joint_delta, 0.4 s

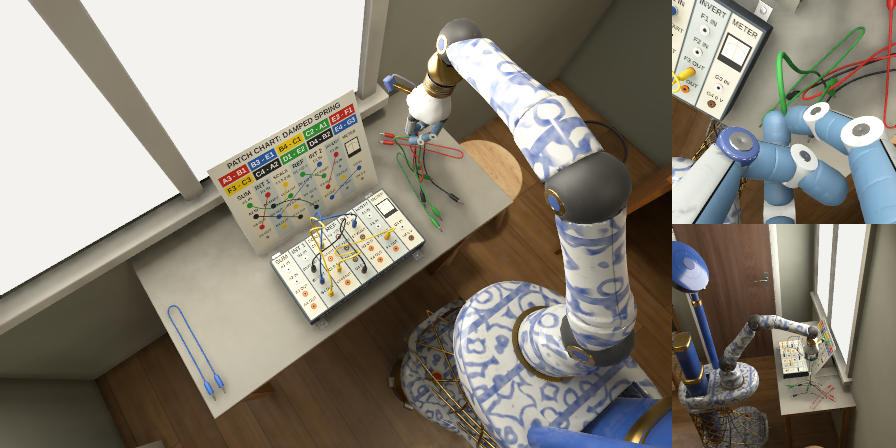R joints -11 32 -26 76 24 78 72, 580 -9 229, 0 17 -98, 0 -98 -17, 11, tips 0 28 102, 2 7 144, -4 -3 143. Torso joints 460. Base. Camera 263 434 995, 30 -22 -93, -58 -82 1

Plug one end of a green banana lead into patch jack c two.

R510468494408483620528498t500500500i502495500m501506501 B500500500
